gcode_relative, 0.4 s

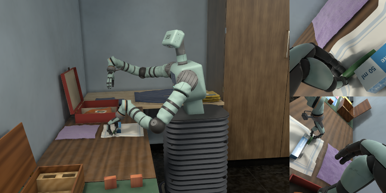R 547 -217 264, 1 6 -100, 25 97 6, 61, tips 13 2 104, 18 76 105, 3 76 105. L 528 90 16, -3 0 -100, -100 -6 3, 6, tips 11 -30 104, 17 -49 106, 3 -49 105. Base. Camera 394 1691 625, -5 -97 -23, -100 6 -3

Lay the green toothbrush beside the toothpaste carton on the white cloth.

T1 G91 G1 X0.0 Y0.0 Z0.0 A0.0 B0.0 C0.0 S60.8
T2 G91 G1 X-3.7 Y-11.6 Z0.0 A0.2 B0.1 C-2.3 S0.0
T2 M100 (thumb) 1.5 0.8 0.0
T2 M100 (middle) 0.4 1.2 -0.5
